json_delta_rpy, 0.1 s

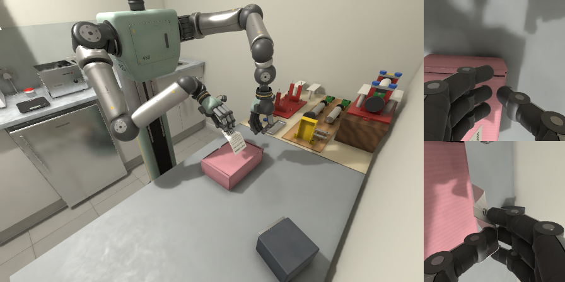R 543 15 201, 84 -1 -54, 54 -1 84, 0, tips 0 -6 144, 23 2 144, 0 8 147, -23 1 145. L 626 138 161, 6 0 -100, 100 -2 6, 4, tips 0 12 145, 23 -10 147, 0 -10 146, -23 -10 147. Base. Camera 954 -491 613, -57 57 -59, 73 69 -4

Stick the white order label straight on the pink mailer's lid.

{"right": {"position": {"x": 6.8, "y": 0.7, "z": -8.5}, "rotation": {"roll": 0.0, "pitch": 0.0, "yaw": 0.2}}}
